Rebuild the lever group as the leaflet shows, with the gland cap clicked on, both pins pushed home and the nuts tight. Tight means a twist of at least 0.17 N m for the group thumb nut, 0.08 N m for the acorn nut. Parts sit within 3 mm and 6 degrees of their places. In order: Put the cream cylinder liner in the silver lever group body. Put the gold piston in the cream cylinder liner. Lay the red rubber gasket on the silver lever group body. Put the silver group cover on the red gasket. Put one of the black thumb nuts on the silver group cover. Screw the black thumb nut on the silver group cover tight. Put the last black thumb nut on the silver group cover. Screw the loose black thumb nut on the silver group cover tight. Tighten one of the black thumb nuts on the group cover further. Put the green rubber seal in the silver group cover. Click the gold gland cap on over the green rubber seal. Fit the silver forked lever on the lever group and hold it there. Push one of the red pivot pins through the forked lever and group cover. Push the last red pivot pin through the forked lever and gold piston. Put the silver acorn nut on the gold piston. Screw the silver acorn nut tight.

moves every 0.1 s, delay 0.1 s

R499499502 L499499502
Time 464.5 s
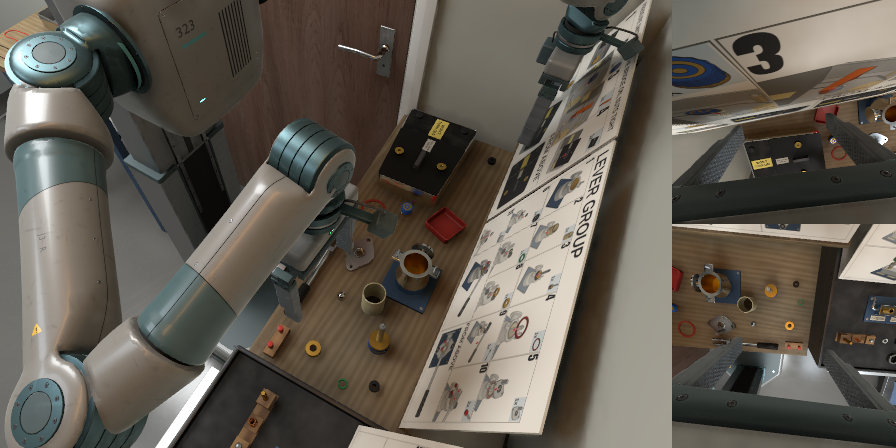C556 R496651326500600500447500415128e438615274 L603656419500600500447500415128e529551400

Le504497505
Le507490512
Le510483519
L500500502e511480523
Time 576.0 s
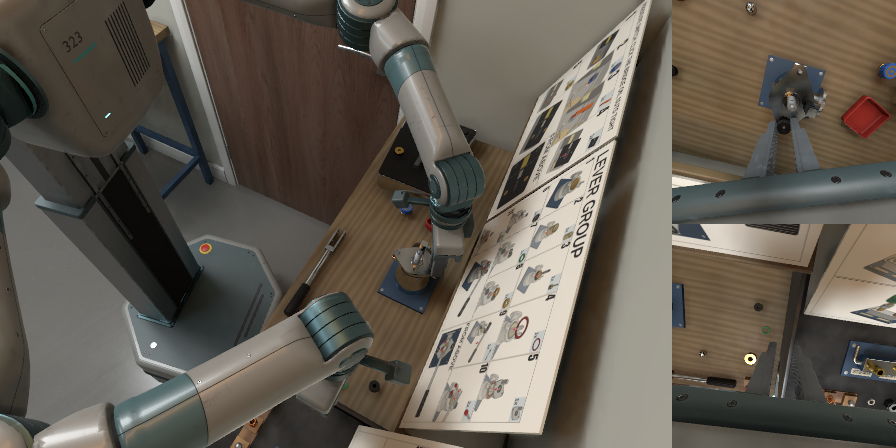C556 R502687294500600500453500412024e425610258 L553699357507600496517503598021e514606434

L499499501504564497500e499502495
L499499501504561497500
L499498501503545497500
hold
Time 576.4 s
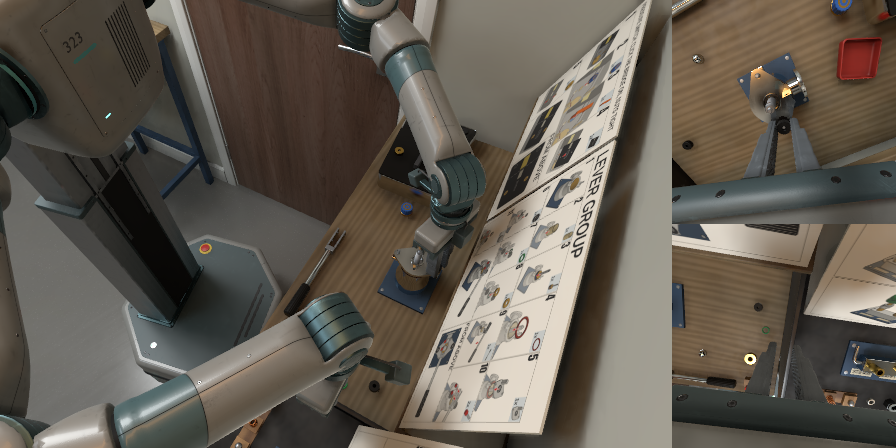C556 R502687294500600500453500412024e425611258 L553699357506600496576498565021e514606434

L500498501
hold
hold
hold
L500498501500500499515
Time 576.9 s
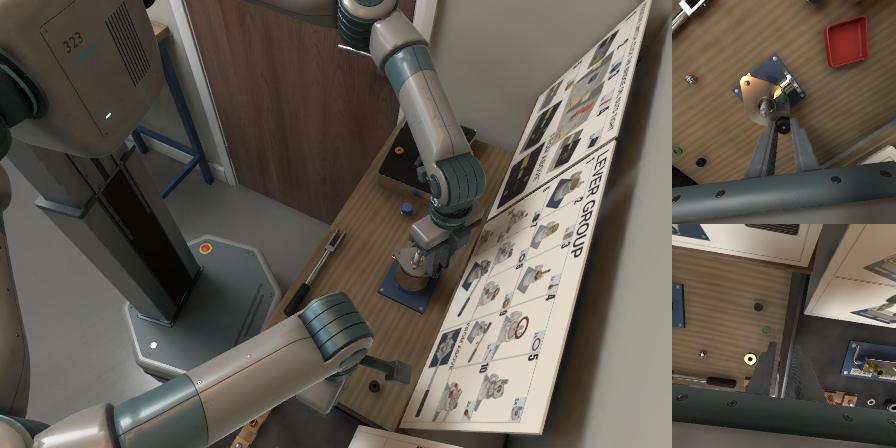C556 R502687294500600500453500412024e425610258 L553699357507600496585497553021e514606434

L500498501500500499507
hold
hold
hold
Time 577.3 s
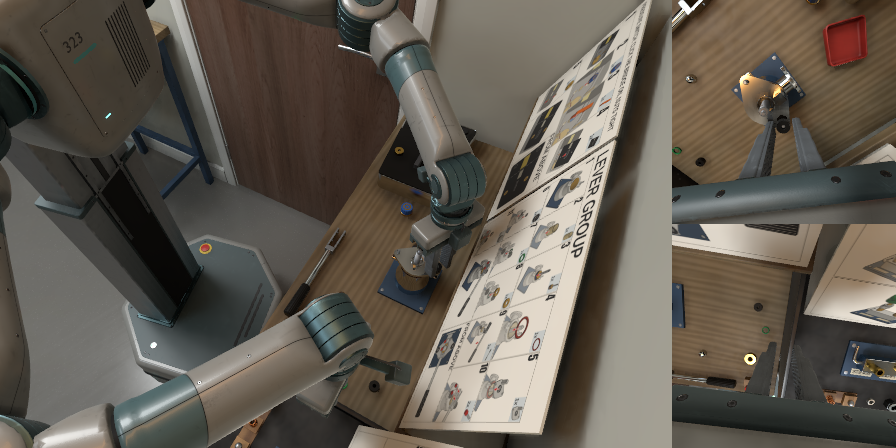C556 R502687294500600500453500412024e425610258 L554699357507600496585496553028e514606434

hold
hold
L499499502
L499500502
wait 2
R518499513499500498509 L499479502500495500500
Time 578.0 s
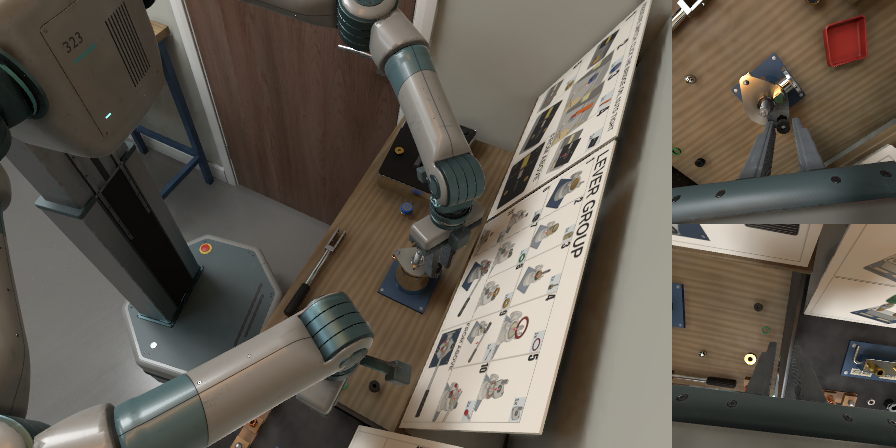C556 R502687294500600500453500412024e425611258 L554699357507600496585496553028e514606434

R536501524498500497500 L499459502500489500500
R549512533497500496500 L499440503500477501500e503465499
R548527532497500495500e545517531 L498435505500466502500e501460498
R534546522497500495500 L494435512500458502500
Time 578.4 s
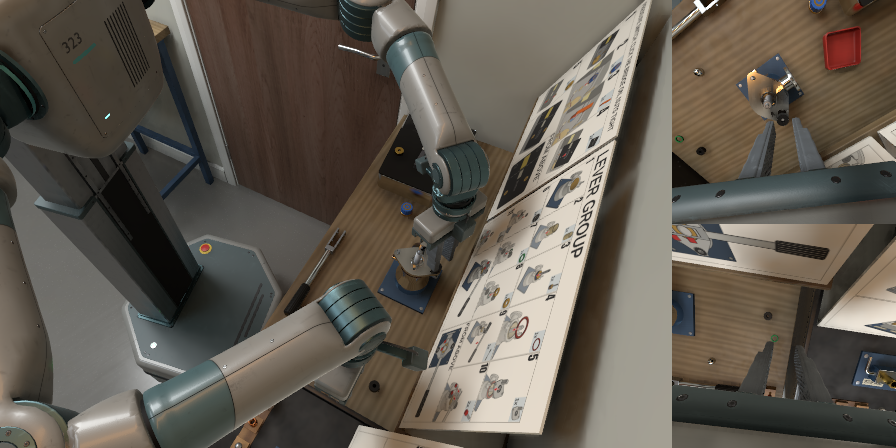C556 R510687299502600499453500412033e433612262 L553689357508600497579496562028e514600435

R519559511497500494500 L487438519501455502500
R506565503497500494500 L478449533501455502500
R501562501497500494500 L470461544500455502500e508468543
R500543500 L466471553500454503500e507470553
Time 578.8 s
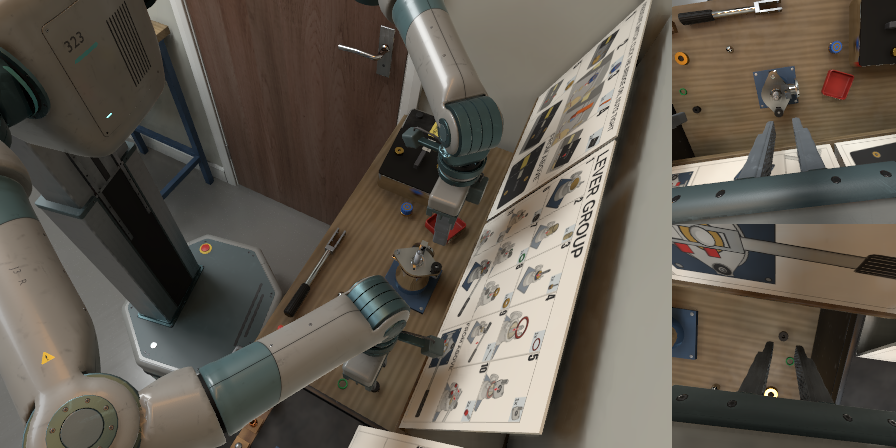C556 R520704305507600496453500412033e440620269 L551670362507600500541497591028e516586440

R500524501 L464477557499454503500e505472555
L463480558499454503500e502475555
R499501501 L463480558499454503500e499475557
L463480557499454503500
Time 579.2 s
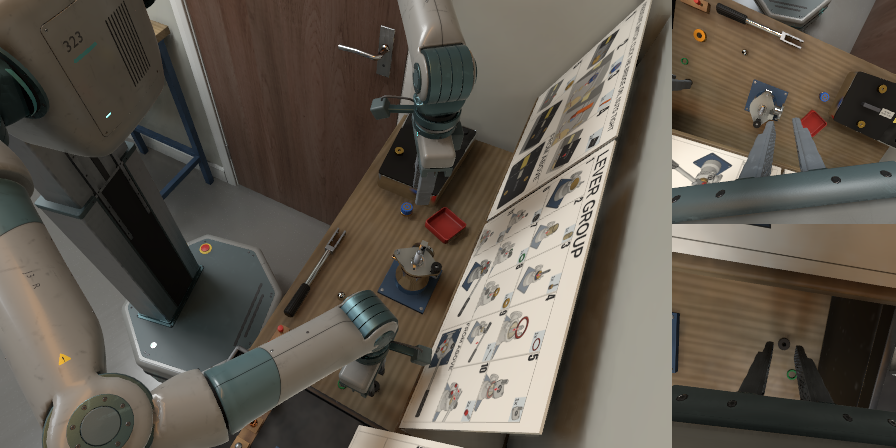C556 R520716305511599494453500412033e439626271 L540661379504600501492499600028e518575459

L463480557499454503500
L462480557499454502500
L463480556499455502500e488480555
L465481553499458502500e486481552
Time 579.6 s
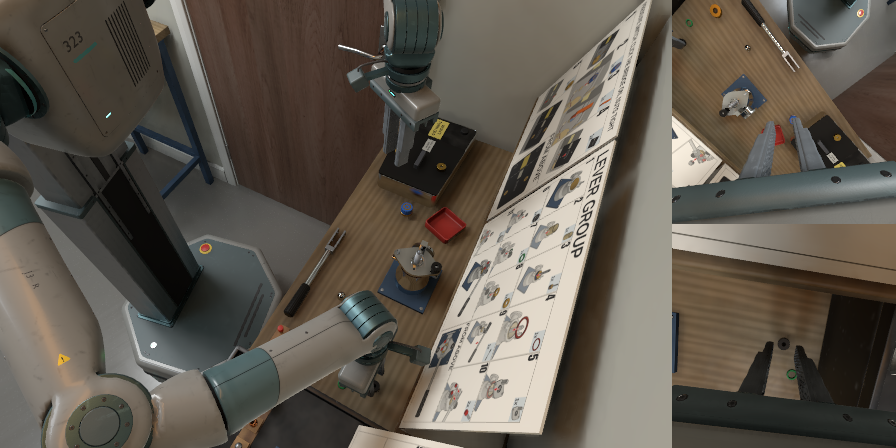C556 R520716305511599494453500412033e439626270 L528655396502600501443500582028e516567478

L469484547499462502500e486484546
L478489533500474502500
L488494518500486501500
hold
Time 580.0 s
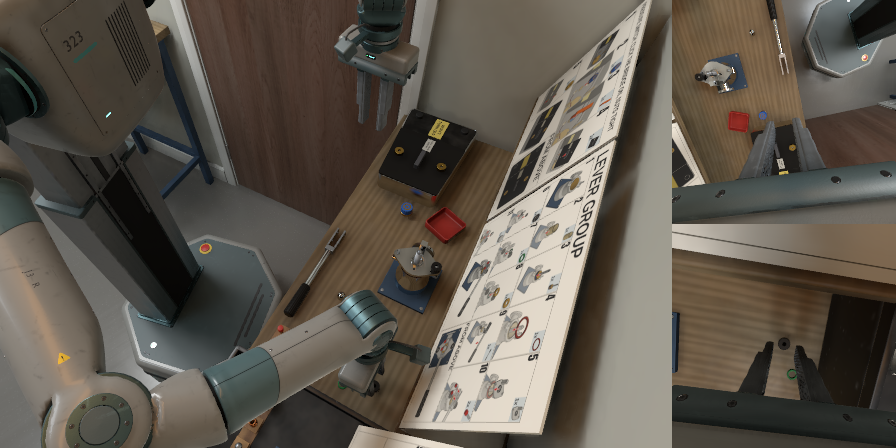C556 R520715305511599494453500412033e439626270 L518649412501600499414501551028e511561495

hold
hold
hold
hold
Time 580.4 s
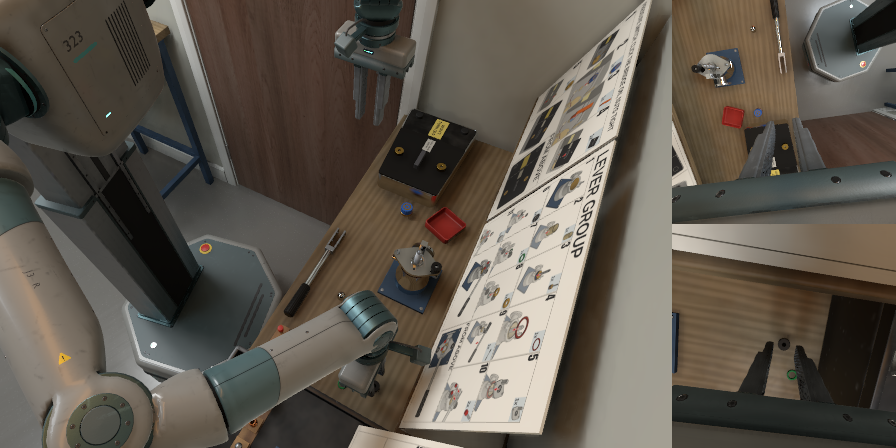C556 R520716305511599494453500412033e439626270 L518649413500600500412500547028e510561496

hold
R499498501
hold
hold
R500509500
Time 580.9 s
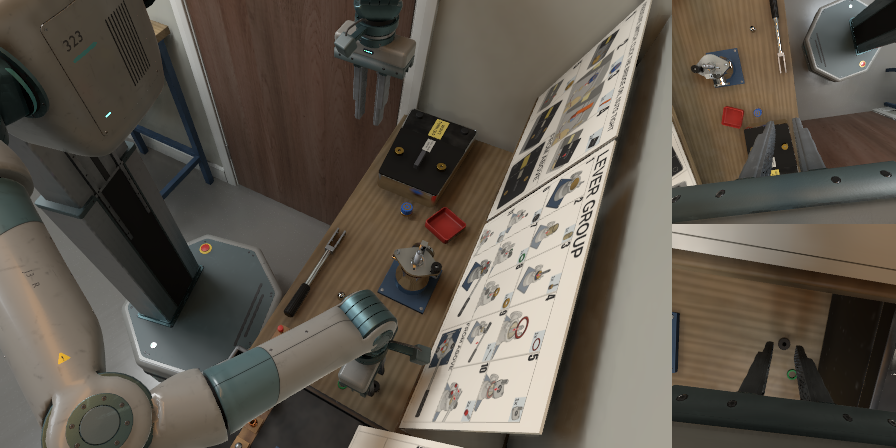C556 R520715305511599494453500412033e439626270 L518649413500600500412500547028e510561496

R501520499
R502525498
R502522499
R501513499
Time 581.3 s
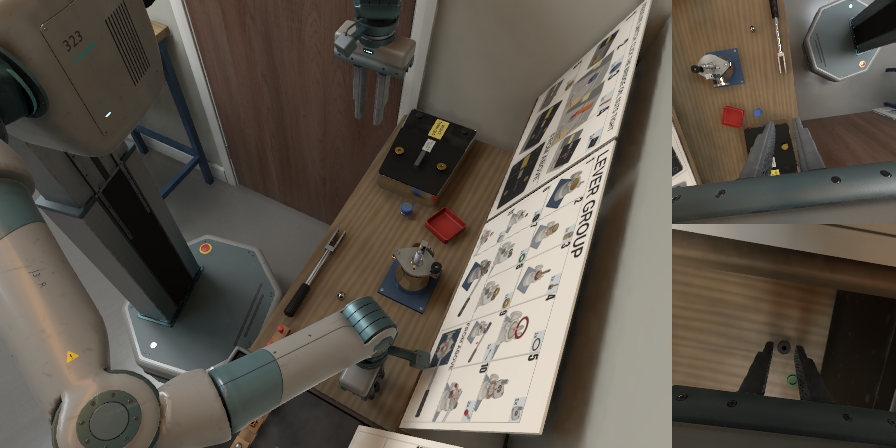C556 R520721304511599494453500412033e440628272 L517649413500600500412500548028e510561496

hold
L498499501
hold
R499499500500500500491
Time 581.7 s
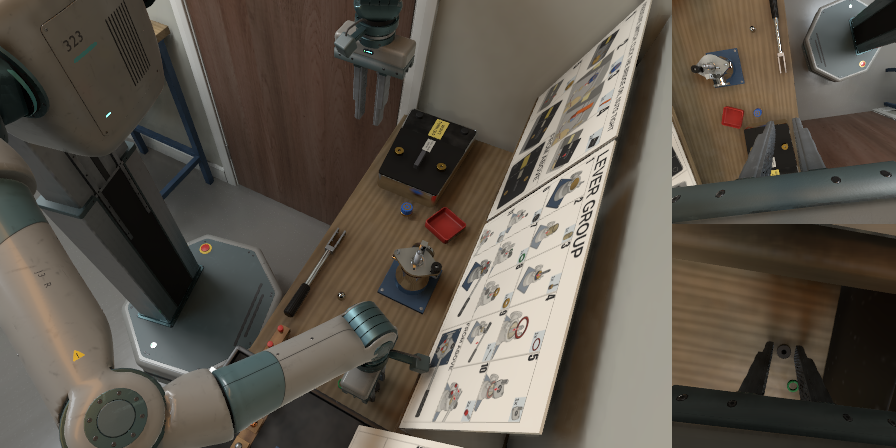C556 R521724304511599494453500412033e440630273 L517649413500600500412500548028e510561496

hold
R499499501500500500491
hold
hold
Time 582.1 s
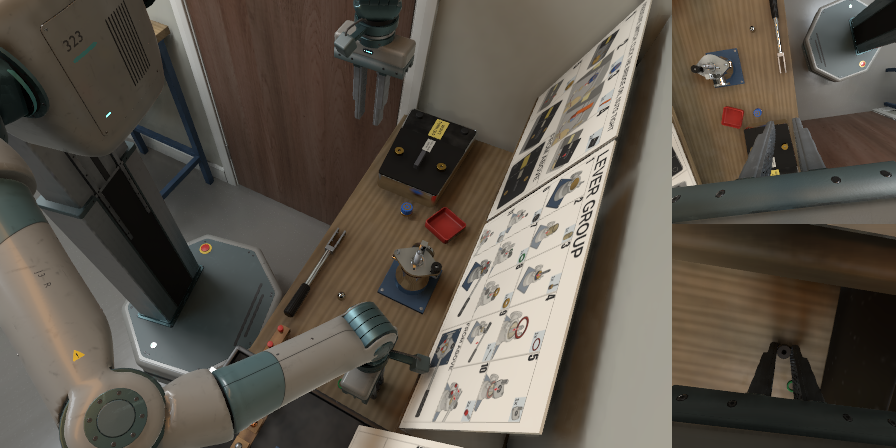C556 R521724304511599494453500412021e440630273 L517649413500600500412500548028e510561496

hold
R501483511500500500491
R504468523
R509459540
R511461553
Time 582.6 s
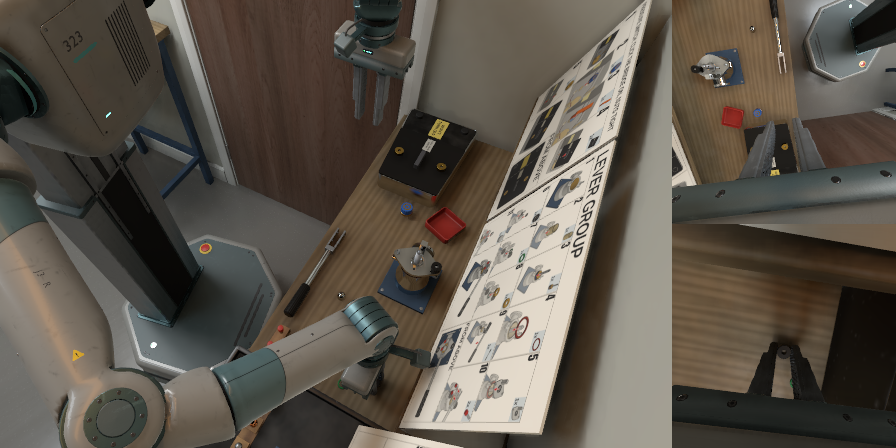C556 R521720307511599494453500412021e441629273 L517649413500600500412500547028e510561496

R513466561
R514468564
R514469564
R513469564
